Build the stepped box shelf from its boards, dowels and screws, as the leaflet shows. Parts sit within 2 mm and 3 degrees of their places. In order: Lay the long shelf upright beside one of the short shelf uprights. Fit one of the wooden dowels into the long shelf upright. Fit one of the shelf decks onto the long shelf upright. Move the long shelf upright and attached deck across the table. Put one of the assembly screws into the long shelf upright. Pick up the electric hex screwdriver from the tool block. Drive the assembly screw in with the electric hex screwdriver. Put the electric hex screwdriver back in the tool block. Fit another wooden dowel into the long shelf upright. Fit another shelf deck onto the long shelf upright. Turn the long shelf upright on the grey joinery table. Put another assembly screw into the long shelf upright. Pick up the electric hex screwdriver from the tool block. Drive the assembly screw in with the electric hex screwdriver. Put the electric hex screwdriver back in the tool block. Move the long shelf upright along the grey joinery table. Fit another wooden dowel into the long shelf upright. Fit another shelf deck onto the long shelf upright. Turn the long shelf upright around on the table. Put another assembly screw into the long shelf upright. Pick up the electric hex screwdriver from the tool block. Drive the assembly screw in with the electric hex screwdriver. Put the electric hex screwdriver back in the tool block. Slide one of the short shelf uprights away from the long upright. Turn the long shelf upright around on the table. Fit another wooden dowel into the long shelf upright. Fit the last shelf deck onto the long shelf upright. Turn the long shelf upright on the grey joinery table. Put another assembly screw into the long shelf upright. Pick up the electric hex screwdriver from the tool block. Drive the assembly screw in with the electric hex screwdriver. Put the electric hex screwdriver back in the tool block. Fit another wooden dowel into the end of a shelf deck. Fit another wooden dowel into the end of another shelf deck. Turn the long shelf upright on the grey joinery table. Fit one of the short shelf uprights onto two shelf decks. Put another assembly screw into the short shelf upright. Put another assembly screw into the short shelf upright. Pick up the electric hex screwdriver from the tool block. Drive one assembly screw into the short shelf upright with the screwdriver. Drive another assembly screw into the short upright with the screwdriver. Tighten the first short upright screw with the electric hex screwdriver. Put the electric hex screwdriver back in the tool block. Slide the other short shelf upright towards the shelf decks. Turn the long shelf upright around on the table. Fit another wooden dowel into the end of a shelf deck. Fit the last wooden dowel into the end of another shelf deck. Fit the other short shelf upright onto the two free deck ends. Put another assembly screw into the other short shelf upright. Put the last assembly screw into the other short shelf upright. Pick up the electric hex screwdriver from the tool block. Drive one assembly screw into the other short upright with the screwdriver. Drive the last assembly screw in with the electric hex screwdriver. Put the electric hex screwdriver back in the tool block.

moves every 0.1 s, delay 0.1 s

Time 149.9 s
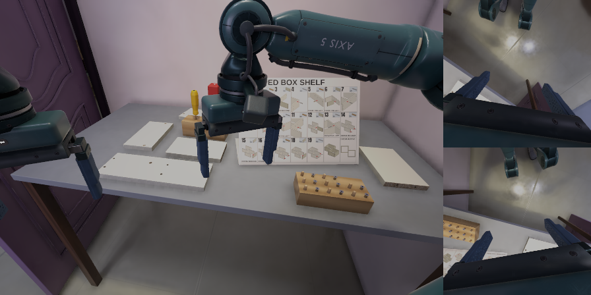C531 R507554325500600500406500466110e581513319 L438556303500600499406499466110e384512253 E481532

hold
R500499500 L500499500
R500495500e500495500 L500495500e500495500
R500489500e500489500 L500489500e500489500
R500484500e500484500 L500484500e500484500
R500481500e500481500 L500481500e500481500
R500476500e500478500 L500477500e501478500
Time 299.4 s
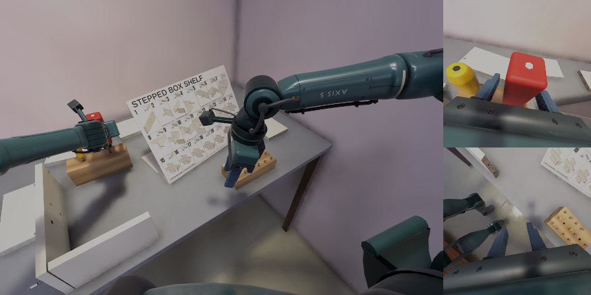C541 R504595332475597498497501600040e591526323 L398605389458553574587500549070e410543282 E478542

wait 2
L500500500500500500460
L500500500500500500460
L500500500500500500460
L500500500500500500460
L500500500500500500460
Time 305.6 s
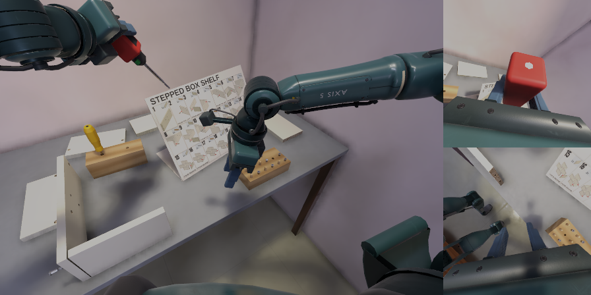C541 R503595332475597498497501600040e593526321 L448528371511527596586449505042e394510264 E478542

B499522568
B499522571
B499522570
B499520565
B499518557
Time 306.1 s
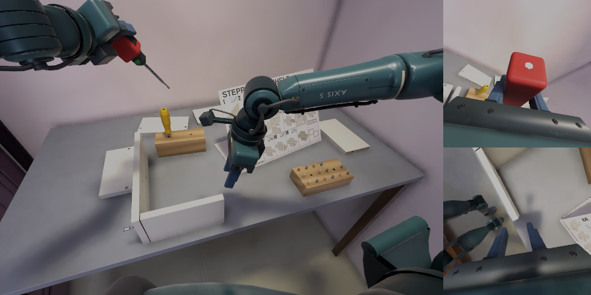C541 R504595332476597498497501600040e594526321 L448528371511527596586449505042e394510265 E478542

B499514545
B500510531
B500504515
hold
hold
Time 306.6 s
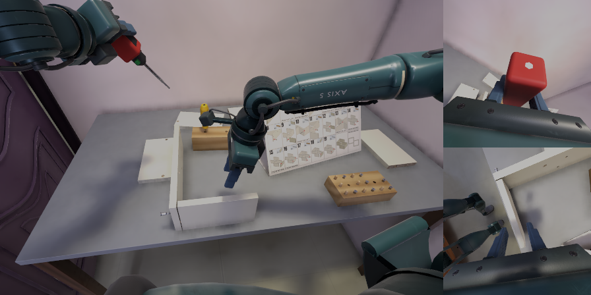C541 R504595332476597498497501600040e591526323 L448528371511527596586449505042e393510262 E478542

hold
hold
hold
hold
R505488501502492497500 L492512494496496494500
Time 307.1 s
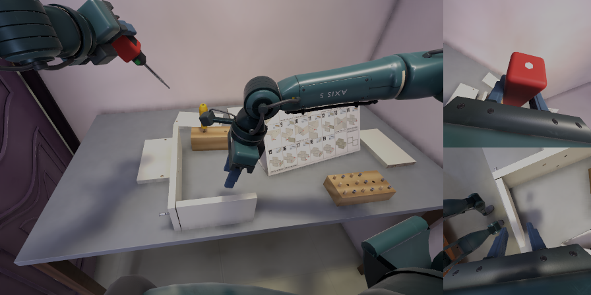C541 R504595332475597498497501600040e591526323 L448528371511527596586449505042e392510262 E478542

R508477503504483495500 L482526488491492488500
R504471503506475492500 L474539483487490484500e485513489
R496472501507470490500 L472547482484488482500e485514488
R485477499507468489500 L472552482483487482500e486515489
R475484496506468490500 L475554482482488483500e488516491
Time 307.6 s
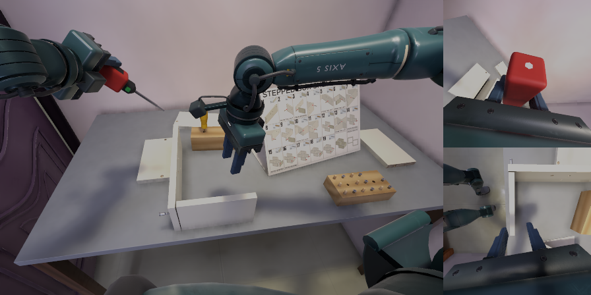C541 R505584333486599500463495593040e587520324 L438544364505542591570434527042e386516258 E478542

R467492493506469490500 L477555482481489484500e490517493
R462499490507469490500 L479556481481489484500e491517493
R458507487507468490500 L480555481481490484500e492516493
R457513484507468490500 L482555480480490484500e493517494
R459519481507469490500 L484555478480491484500e494519495
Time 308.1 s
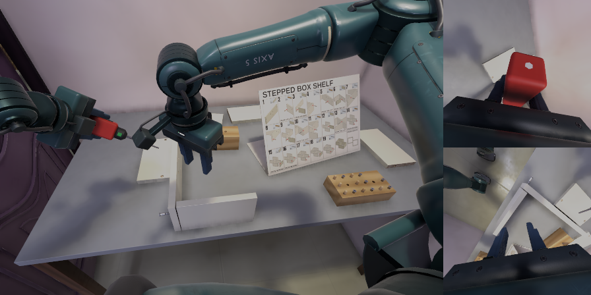C541 R484582327505599511413499550040e559514330 L425577353506572569536434566042e381525254 E478542

R463524478507469490500 L486555476479491484500e495521496
R470530475507468491500 L489554473478492484500e496520496
R478533473507469491500 L491553471478492483500
R488530476505475493500 L493550467477492482500
R494523482504482495500 L495547464476492482500
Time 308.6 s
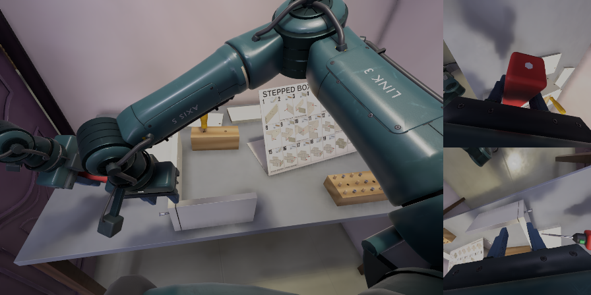C541 R468597314512595529401514495040e528517327 L419607338523590538505460591042e378536251 E478542

R499513490502491497500 L497542460476493481500
L500535459477494481500
L501524465481495484500
R500500500500500501500 L502514474486496488500
L501506485493498493500
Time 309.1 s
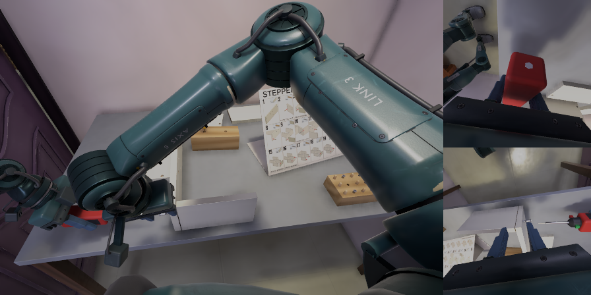C541 R468601311512594533403518484040e522519326 L418626319550586506487500599042e377550247 E478542

hold
hold
hold
hold
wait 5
R495498501493501500500 L506500500
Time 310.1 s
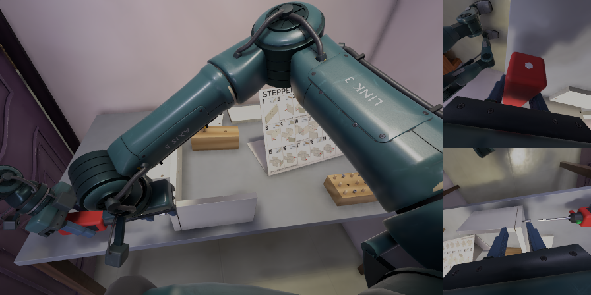C541 R467601311511594533403517484040e522519326 L418627316553585503487504599042e377551246 E478542

R490496504484502500500 L510500500
R489498511477503501500 L508500500
R491501517473503501500 L502499500
R496504523471503501500
R502505527471503501500
